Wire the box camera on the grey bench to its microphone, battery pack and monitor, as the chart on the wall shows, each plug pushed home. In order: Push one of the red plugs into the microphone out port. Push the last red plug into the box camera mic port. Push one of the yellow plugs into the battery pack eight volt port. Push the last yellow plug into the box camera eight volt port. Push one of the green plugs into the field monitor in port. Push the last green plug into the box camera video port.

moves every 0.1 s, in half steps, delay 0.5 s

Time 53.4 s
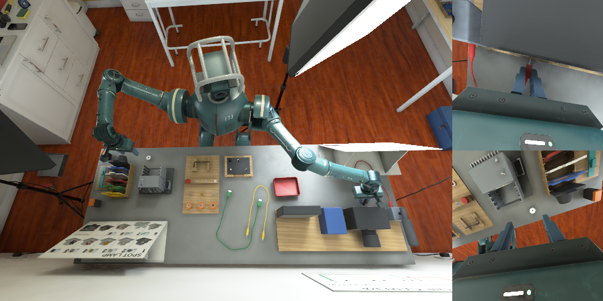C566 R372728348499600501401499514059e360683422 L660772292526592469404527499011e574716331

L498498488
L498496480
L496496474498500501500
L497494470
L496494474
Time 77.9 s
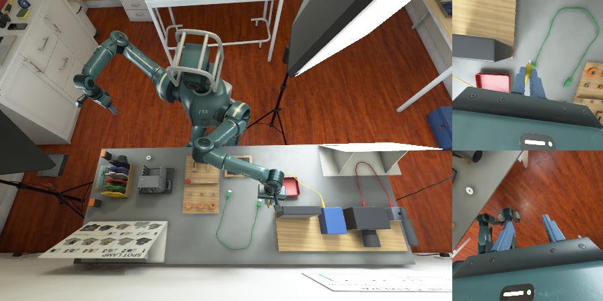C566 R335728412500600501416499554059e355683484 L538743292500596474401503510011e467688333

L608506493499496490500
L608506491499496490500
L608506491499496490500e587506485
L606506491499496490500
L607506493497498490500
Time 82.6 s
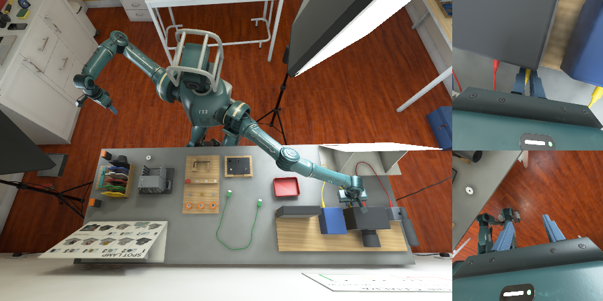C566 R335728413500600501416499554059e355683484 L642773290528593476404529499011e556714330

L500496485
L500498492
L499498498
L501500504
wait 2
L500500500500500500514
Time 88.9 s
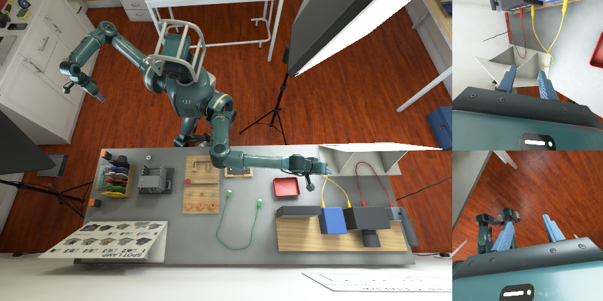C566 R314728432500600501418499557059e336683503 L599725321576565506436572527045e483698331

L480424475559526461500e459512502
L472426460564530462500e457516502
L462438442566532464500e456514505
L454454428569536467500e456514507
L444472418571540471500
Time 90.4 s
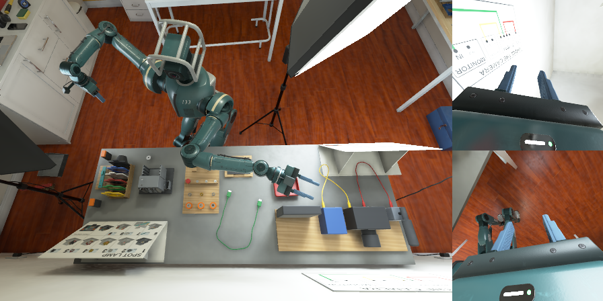C566 R314728432500600501418499557059e336683503 L572697291588498453542457580045e451707335

L449580526549518510500e479508513
L457568530543514510500e484510509
L463556530534510509500
L471544528528508509500
L477534521521506506500
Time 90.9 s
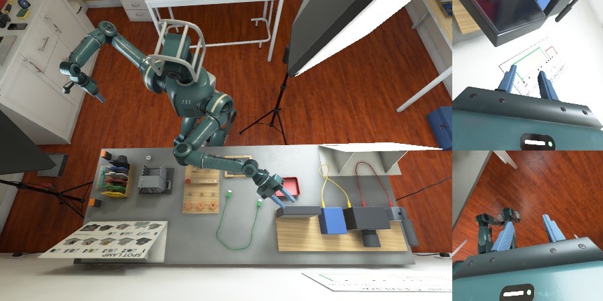C566 R314728432500600501418499557059e336683503 L553723285570536438561425526045e442711340

L486520515514504504500
L494510508
hold
hold
hold
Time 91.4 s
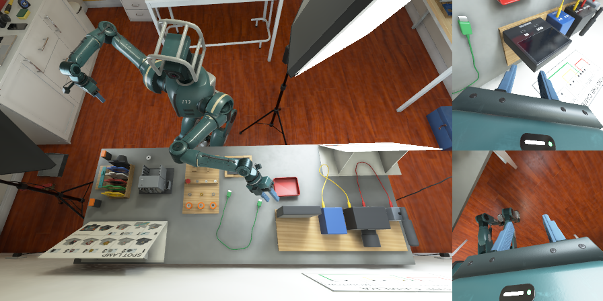C566 R314728432500600501418499557059e336683503 L541740293558563448569428490045e437713343

L496516493508498506500
L490532488518496511500
L486542489531492520500
L485544492541490527500
L486542496549488531500
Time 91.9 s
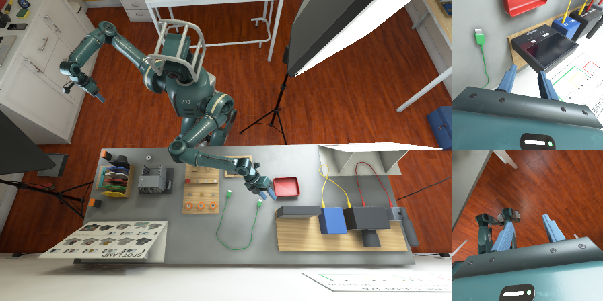C566 R314728432500600501418499557059e336683503 L539743295556567451570430484045e436713343

L485542498551488533500
L484542501551488533500
L484542501551488533500
L486540502548488529500
L488536502543490527500
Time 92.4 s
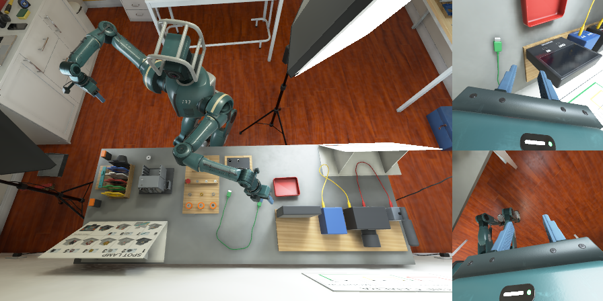C566 R314728432500600501418499557059e336683503 L536752292545586474582449473045e442712339

L490532501528494519500
L494528500515496510500
L496516499
L500506500501500502500
L500500500
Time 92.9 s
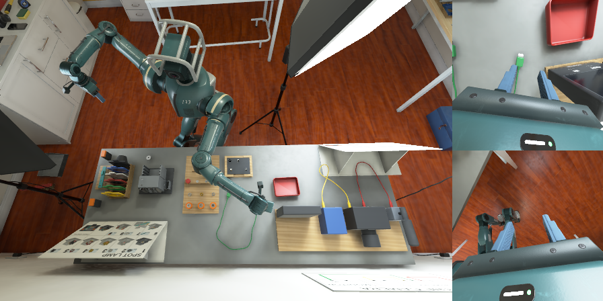C566 R314728432500600501418499557059e336683503 L532763292518596522594490469045e462714329

hold
hold
hold
L499516502506502498500
L497534505512502497500e500520500
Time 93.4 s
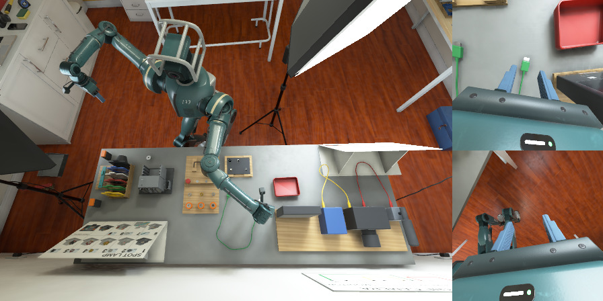C566 R314728432500600501418499557059e336683503 L531768292510594533596500471045e471718327

L497548505513502496500
L497550505512502497500
L499544504508502498500
L499536502
L498526501
L499518498
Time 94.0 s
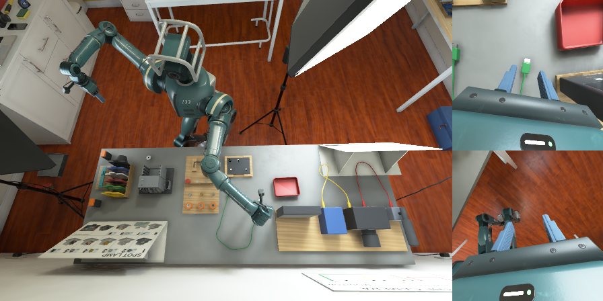C566 R314728432500600501418499557059e336683503 L530773293512592538595500470045e471720326

hold
hold
hold
L501502498500500500492
L501500498500500500460
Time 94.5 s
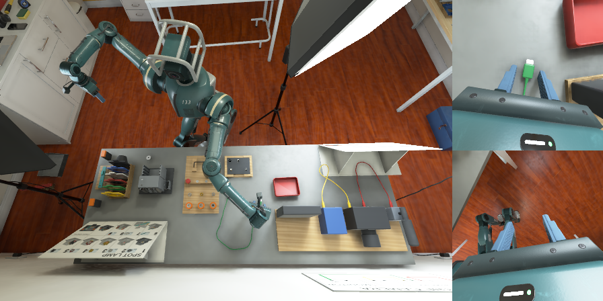C566 R314728432500600501418499557059e336683503 L530782294514590542595500469045e472727326

L502498499500500500460
hold
hold
hold
hold
L500480506
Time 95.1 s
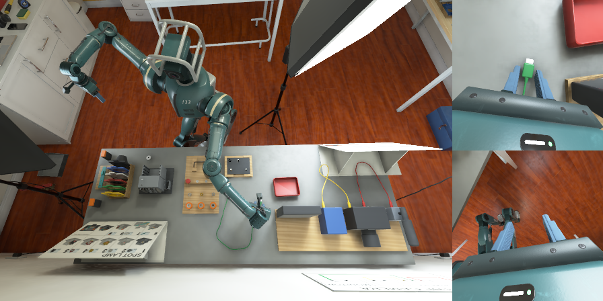C566 R314728432500600501418499557059e336683503 L530782293514590542595500469027e472728326

L502460512500504500500e483474505
L506456521500522500500e465472508
L515466529500540500500e450482513
L519476530500554500500e446486514
L524480531502560499500e445484518
L523480529501562498500e447480520
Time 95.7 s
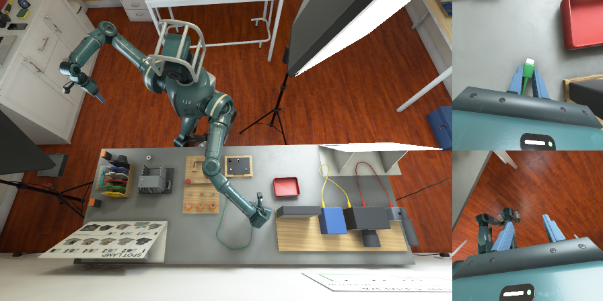C566 R314728432500600501418499557059e336683503 L530779294514590542595500468020e472727326

L524482526502562499500e456478519
L527482521502562499500e469474515
L530484518502562499500e475466516
L530484516500562500500
L531482514500562500500
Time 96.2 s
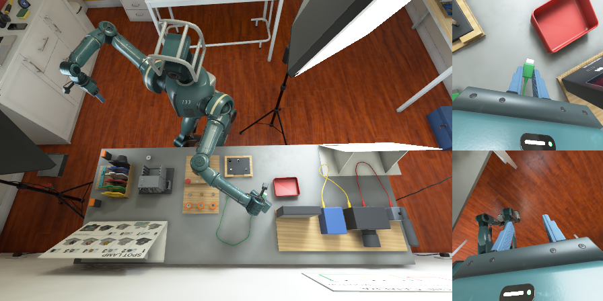C566 R314728432500600501418499557059e336683503 L535772302530590532572500431020e459721329

L532482509500562500500
L533482507502562499500e520432513
L535480504502562499500
L534478500500562500500
L536478495500562500500
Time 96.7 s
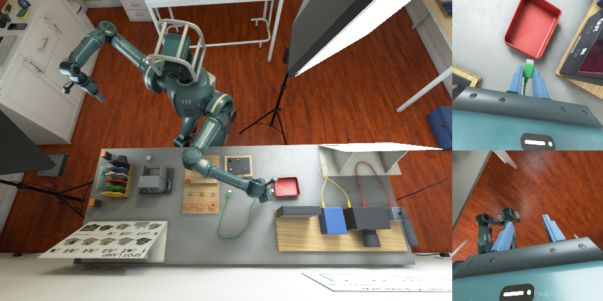C566 R314728432500600501418499557059e336683503 L542767308543590510522500403020e451712334

L535480492501562498500
L534478488501562498500e576430523
L535478485502562499500
L534478482502562499500
L533480478499562498500
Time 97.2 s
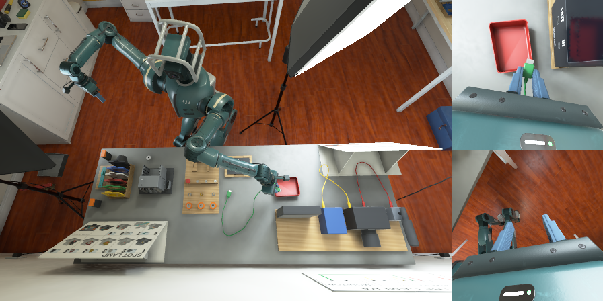C566 R314728432500600501418499557059e336683503 L551762309541590484465500406020e458694337

L532480474499562498500
L531482472499562498500e588484522
L529486471499560498500e583492519
L525486472500554500500e572504512
L520490477502540499500e554510505
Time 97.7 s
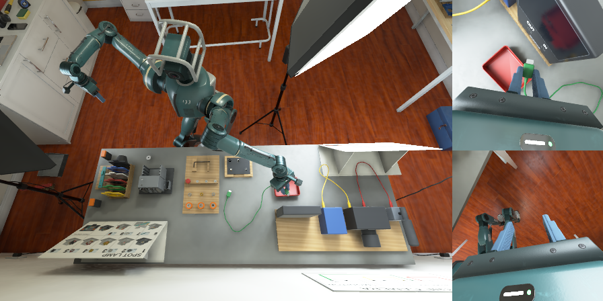C566 R314728432500600501418499557059e336683503 L561757305526590465419500441020e478677343

L512494486499524498500
L504496493499510498500
L501498498500504500500
hold
hold
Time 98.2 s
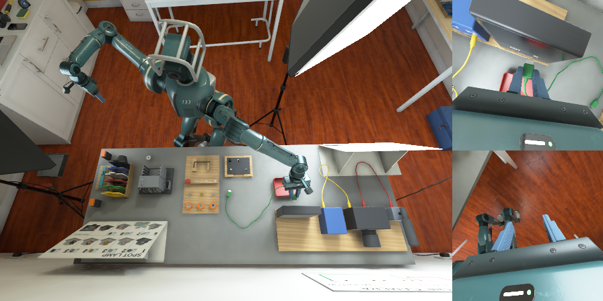C566 R314728432500600501418499557059e336683503 L568753297504590456400500491020e500674348

hold
L493518498
L487540498
L484558496501500502500
L482564495e512514492
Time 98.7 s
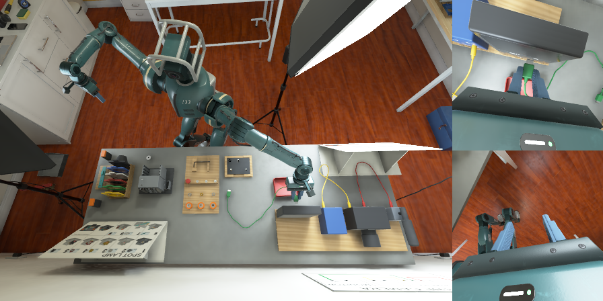C566 R314728432500600501418499557059e336683503 L569752296501590456400501499020e505675348

L482562495501500502500
L486552494
L492540494
L498528494
L499514496
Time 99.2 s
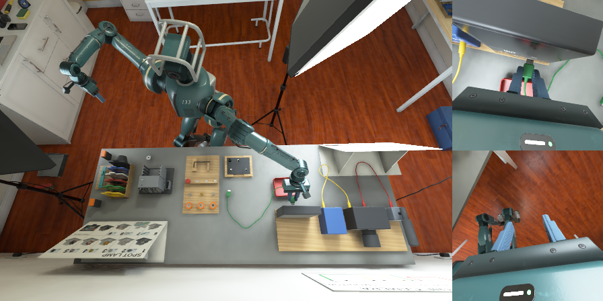C566 R314728432500600501418499557059e336683503 L567761295500590456400500499020e505677347

hold
hold
hold
L501500496
L502500491498500501500
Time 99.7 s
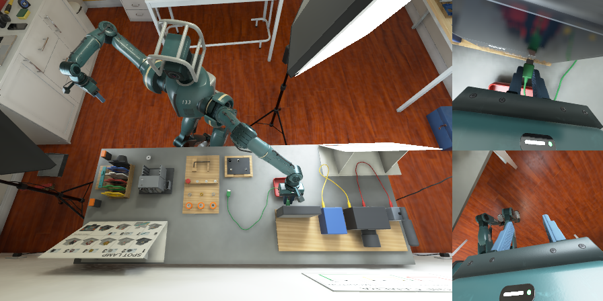C566 R314728432500600501418499557059e336683503 L564773293500590456400499499020e508681345

L501500489
L499498490
L499500490
L500500485
hold
hold
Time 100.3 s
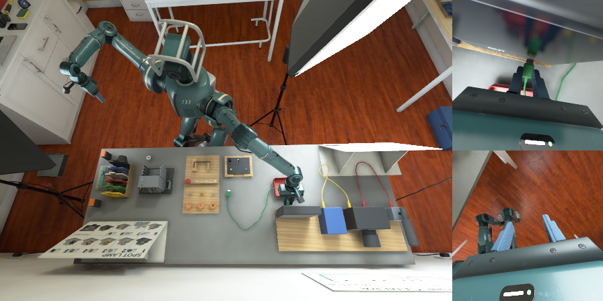C566 R314728432500600501418499557059e336683503 L564773292500590456400499499020e508681344

hold
L502498485
L499494477498500501500
L500492473
L500490473
hold
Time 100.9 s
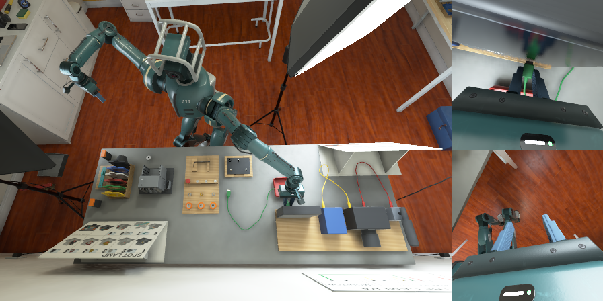C566 R314728433500600501418499557059e336683503 L564773291499590456400499499020e508682343

hold
L501494483
L502496491
L499498498
L501500502
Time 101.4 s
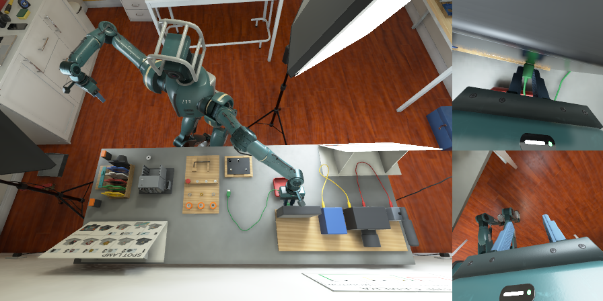C566 R314728433500600501418499557059e336683503 L564773290498591459400498500020e508684342

L499500504
hold
hold
L500498500500500500514e503498503
L499498498502500499510e503498503
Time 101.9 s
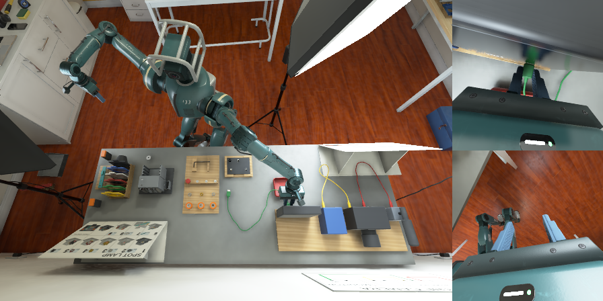C566 R314728432500600501418499557059e336683503 L564773290499590456400499499020e508683343

Le502500499
L500500500500500500500
hold
hold
hold
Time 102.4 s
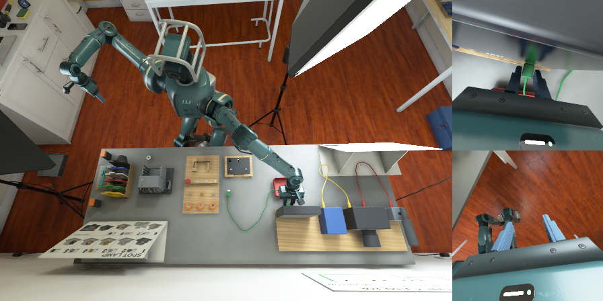C566 R314728432500600501418499557059e336683503 L564773290499589455400499499030e508682344

hold
L501478502
L498454509500496500504
L486436523502482501500
L475434537506466500506
L464444540506452500500
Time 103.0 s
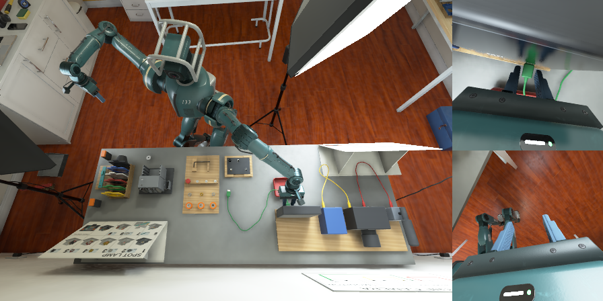C566 R314728432500600501418499557059e336683503 L564773290499590456400499499030e509682344

L458458535507442502500e394486500
L455474530506438505500
L455486524506436505504
L454492522505438503500
L454492520503438503500
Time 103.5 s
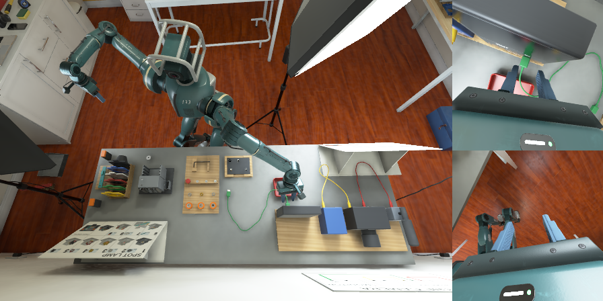C566 R314728432500600501418499557059e336683503 L561759296507591458402499482038e498676345

L452492521504438505500e421542494
L451494519504438505500e428544496
L448498515502438506500e434548497
L445500512502438506505e441550499
L445502510502436506500e450550500
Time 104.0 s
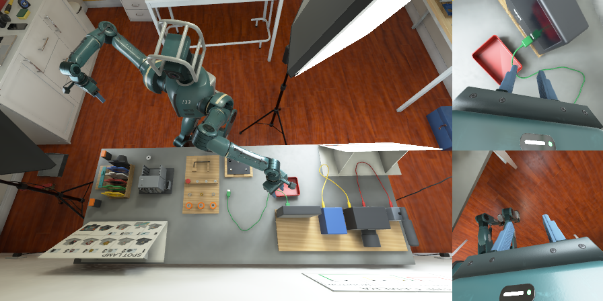C566 R314728432500600501418499557059e336683503 L549753303525593473428499430042e470679343

L442504507499436504500e457546502
L441506505499438504497e461544503
L438506504499438504500e470538503
L438508504499436504500e476532503
L440508503499438504500e480528504
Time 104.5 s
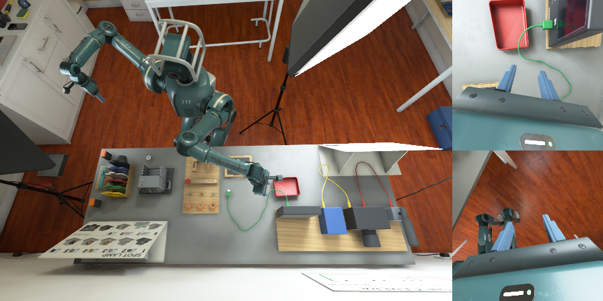C566 R314728432500600501418499557059e336683503 L535752307532594492479499402047e450691342

L440514503499438504500e484528503
L440518501499436504500e486526502
L439524499499436502500
L441528499499438502500
L443534498497438503500
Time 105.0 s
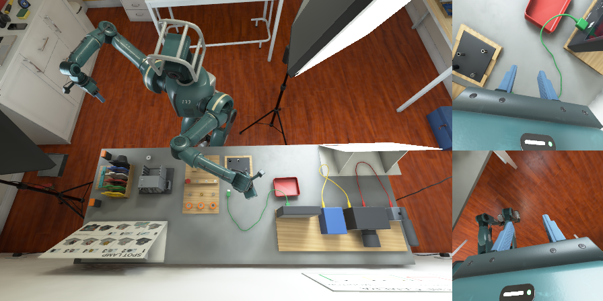C566 R314728432500600501418499557059e336683503 L518753309528596510537499407044e440702343

L443536496497438503500e490522503
L444538496498440501500e492518502
L450534494498446501500
L463524496498460501500
L476516497500474500500
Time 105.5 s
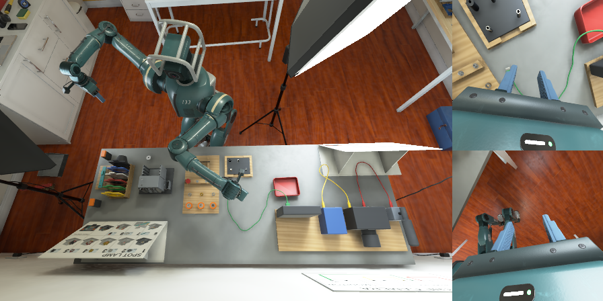C566 R314728432500600501418499557059e336683503 L502759309515596522582500443044e436711344

L487508500501486502500
hold
hold
hold
L502516499502502499500
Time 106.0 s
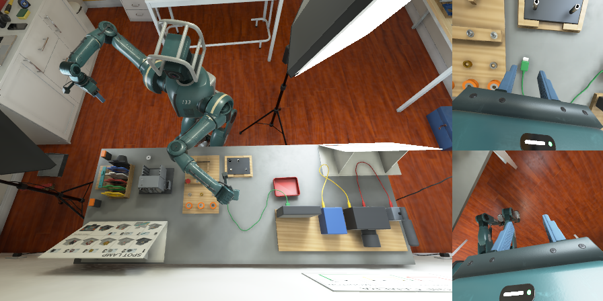C566 R314728432500600501418499557059e336683503 L490767307504597525599500487044e433716345

L502534499504502499503
L502548499504502499500
L502552499504502499497
L502546499
L502536499e500510500
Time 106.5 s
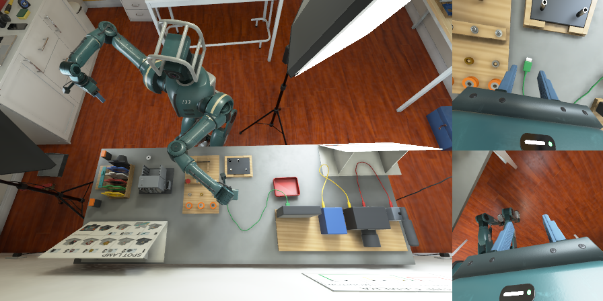C566 R314728432500600501418499557059e336683503 L489768307502597526600501491044e433717345

L500524500e500504500
L500514500
L500508500
hold
hold
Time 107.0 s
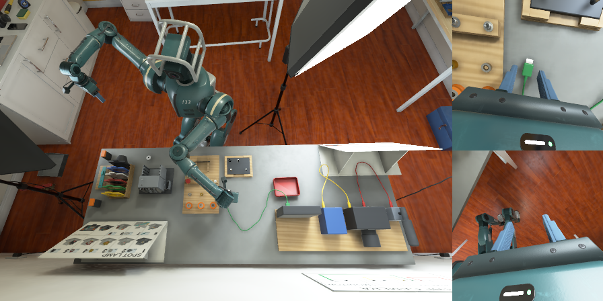C566 R314728432500600501418499557059e336683503 L489780307503596529599500489042e434724344

L500502500500500500492
L500498500500500500460
L500498500499500498460
hold
hold
hold
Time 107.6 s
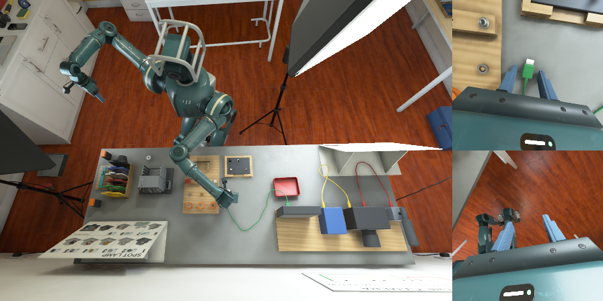C566 R314728433500600501418499557059e336683503 L489783307503596529599500489042e434725344

hold
L502480499502512499500
L504458501502526499500
L508444500500542500500
L513442500500552500500
L515442500500556500500e489466514
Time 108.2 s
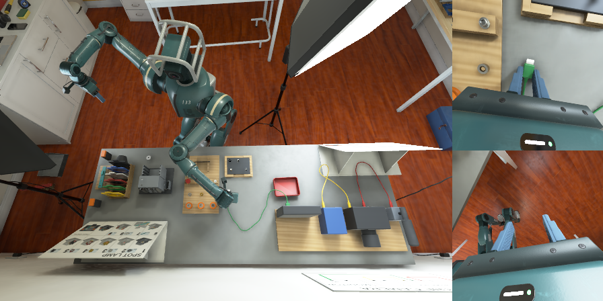C566 R314728432500600501418499557059e336683503 L489782307504596528599499489020e433725344

L517444501502558499500e488466516
L517446501502560499500e489464518
L519446501502560499500
L521446500500558500500
L523448501500558500500
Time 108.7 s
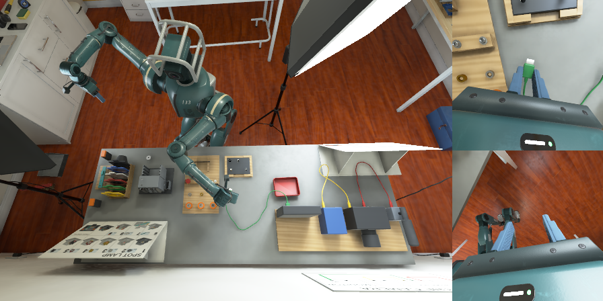C566 R314728432500600501418499557059e336683503 L491772307512596526592499461020e431720346

L523450501502560499500
L525450501502560499500e499456519
L525450501500558500500e505450517
L527450500500558500500e506450519
L527450500501560498500
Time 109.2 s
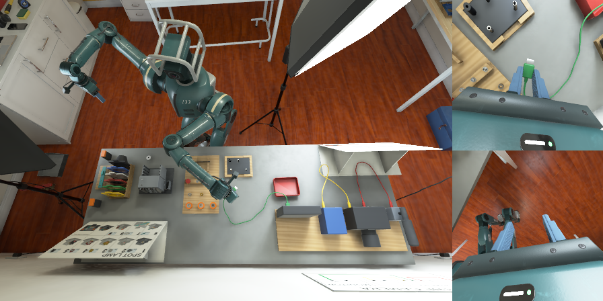C566 R314728432500600501418499557059e336683503 L496757307524596517558500419020e429711351

L528450502501558498500
L530450504500554500500
L531454505500546500500
L526462505502532499500e524458510
L520472503502518499500
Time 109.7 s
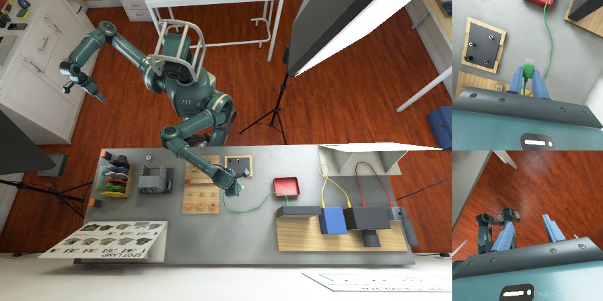C566 R314728432500600501418499557059e336683503 L503744308529596501506500400020e429699355

L511484501500508500500
hold
hold
hold
hold
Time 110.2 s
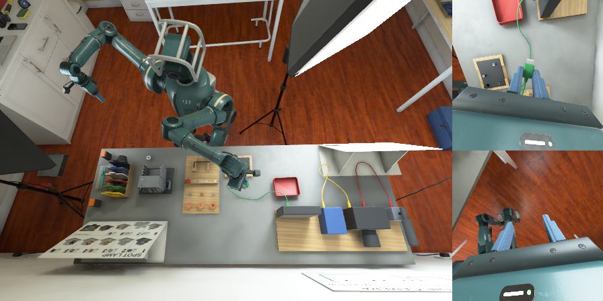C566 R314728432500600501418499557059e336683503 L510731309527596489462500407020e434686359

hold
hold
L498500501500502500500
hold
L500500500
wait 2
B501505505
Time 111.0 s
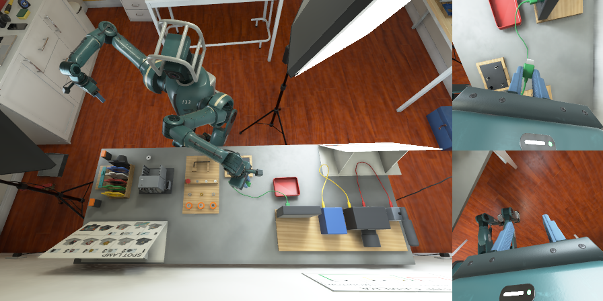C566 R314728432500600501418499557059e336683503 L512729309527596488459500409020e436685359

B502513514
B504521522
B505526528
B505529531
B504529531
B504525526
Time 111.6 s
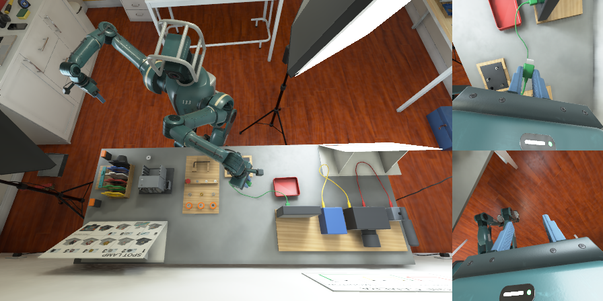C566 R315728430500600501417499556059e337683502 L514729309527595488459500409020e436684359

B503518519
B501509510
B500504506
B500507509
B501515517
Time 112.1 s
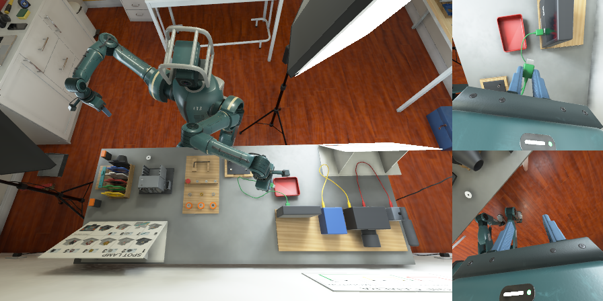C566 R328728406500600501412499547059e342683481 L539729307528596491469500405020e456684349

L503504497 B501523525
B500528531
B500531535
B500532536
B500531534
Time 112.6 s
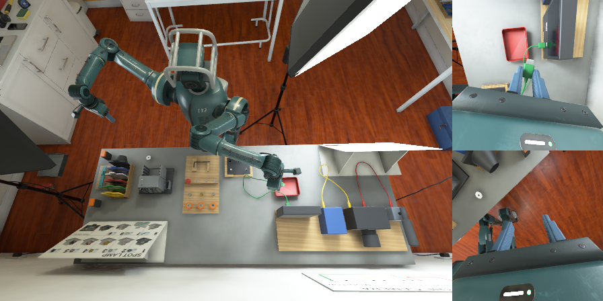C566 R334728398500600501410499543059e345683472 L549729308529595492473500404020e465684346

B500527530
B500521524
B500514516
B500506507
hold
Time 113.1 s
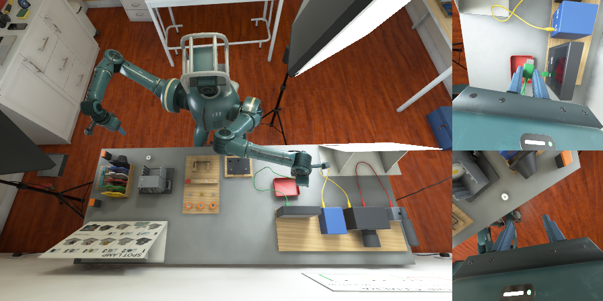C566 R354728376499600501405499532059e354683452 L578729313529596496485500401020e488684340

hold
B500500500
hold
hold
L517504495500506500500
